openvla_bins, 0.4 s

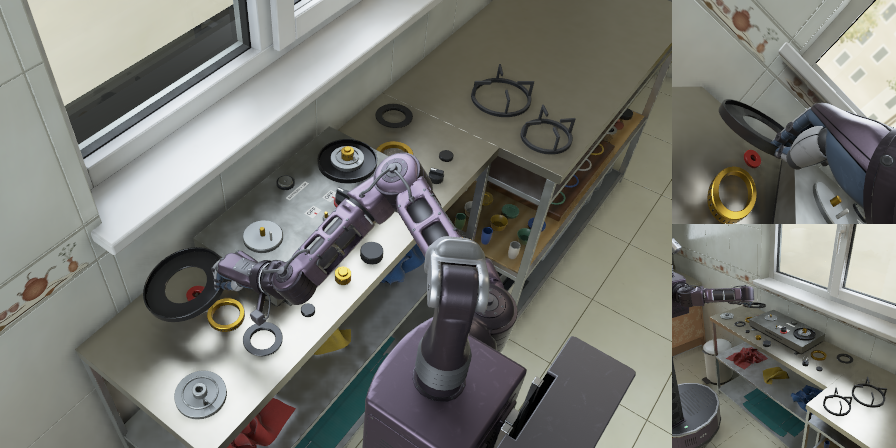R -224 120 1401, -40 41 82, -75 -66 -4, 0, tips 10 36 103, 21 43 106, 5 47 106, -9 36 47, -18 35 43. Base. Camera 1232, 0 -67 -74

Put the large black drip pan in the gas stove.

177 81 148 128 135 136 0 128 128 128 128 128 128 128 128 128 128 128 128 128 128 128 128 128 128
